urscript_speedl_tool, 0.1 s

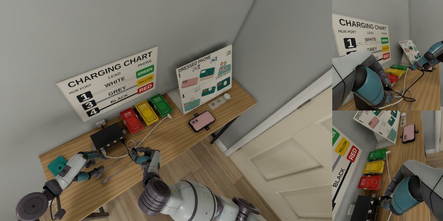R -63 758 227, -72 52 47, 69 43 58, 0, tips 21 44 153, 24 72 155, 9 56 78. L -209 768 177, 58 76 30, -13 45 -89, 8, tips 22 -38 153, 23 -78 155, 9 -55 93. Base. Camera 926, 8 86 51, 100 -9 0

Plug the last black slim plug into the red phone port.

speedl(in_tool([-0.033, 0.167, 0.108, -0.52, 0.22, -0.26]), a=5) # right
rq_move(255) # right
set_thumb([0.000, 0.000, 0.000]) # right
set_index([0.000, 0.000, 0.000]) # right
set_middle([0.000, 0.000, 0.000]) # right
speedl(in_tool([-0.021, 0.054, 0.017, -0.13, -0.13, -0.65]), a=5) # left
rq_move(237) # left
set_thumb([0.000, 0.000, 0.000]) # left
set_index([0.000, 0.000, 0.000]) # left
set_middle([0.000, 0.000, 0.000]) # left
set_base([0.000, 0.000, 0.00])
